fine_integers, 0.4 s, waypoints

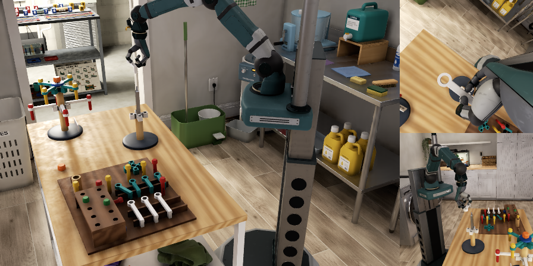R 675 -147 356, 58 27 -77, -66 -39 -64, 5, tips 18 33 106, 18 60 108, 6 45 64. Base. Camera 62 1657 978, 14 -88 -46, -99 -16 0
67467,-14748,35623,-21733,12767,-5137,470,1783,3253,10646,1809,5974,10794,639,4471,6401,0,0,0

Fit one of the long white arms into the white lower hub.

67656,-15297,21347,-21447,13366,-5346,0,1718,3548,10449,1920,5628,10651,640,4473,6392,0,0,2
